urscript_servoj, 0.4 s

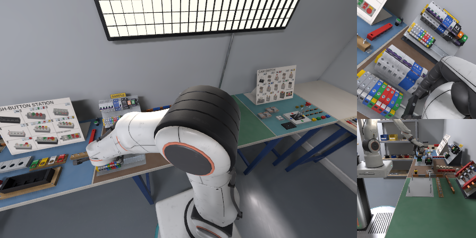R joints -48 8 127 -67 40 87, 465 319 932, 0 0 -100, 100 -6 0, 24, tips 21 35 177, 21 98 178, 9 64 89, -14 61 80, -32 59 72. Torso joints 518. Base. Head -19 45. Camera 18 131 1587, 67 -23 -71, -32 -95 0
servoj([-0.8462, 0.1363, 2.2118, -1.1759, 0.6988, 1.5235])
rq_move(210)
set_thumb([0.021, 0.035, 0.177])
set_index([0.021, 0.098, 0.178])
set_middle([0.009, 0.064, 0.089])
set_ring([-0.014, 0.061, 0.080])
set_little([-0.032, 0.059, 0.072])
set_torso([0.518])
set_base([0.000, 0.000, 0.0000])
set_head([-0.3291, 0.7840])

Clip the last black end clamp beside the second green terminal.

servoj([-0.8478, 0.2071, 2.2084, -1.2440, 0.6290, 1.6669])
rq_move(237)
set_thumb([0.023, 0.063, 0.169])
set_index([0.025, 0.069, 0.169])
set_middle([0.009, 0.064, 0.090])
set_ring([-0.015, 0.062, 0.079])
set_little([-0.031, 0.059, 0.072])
set_head([-0.3272, 0.7840])
